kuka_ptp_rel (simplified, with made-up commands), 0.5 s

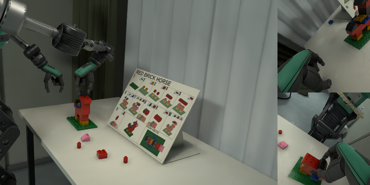R joints 71 -1 -84 48 98 -105 -129, 420 24 160, 0 0 -100, -100 0 0, 15, tips 15 25 124, 16 66 125, 7 45 63, -10 42 56, -22 42 51. L joints 29 84 -70 127 18 -38 66, 351 274 107, 0 0 -100, -98 19 0, 28, tips 15 -17 124, 15 -77 125, 7 -44 74, -10 -40 66, -21 -39 60. Torso joints 341. Camera -11 -1219 537, 48 83 -27, 87 -49 6

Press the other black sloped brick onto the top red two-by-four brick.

R: PTP_REL {A1 -0.40, A2 -1.09, A3 -0.90, A4 -2.40, A5 -0.09, A6 0.76, A7 -1.51}
R: GRIP(0.3)
L: PTP_REL {A1 0.02, A2 -0.17, A3 -0.02, A4 -0.26, A5 0.14, A6 0.08, A7 -0.17}
L: GRIP(28.0)
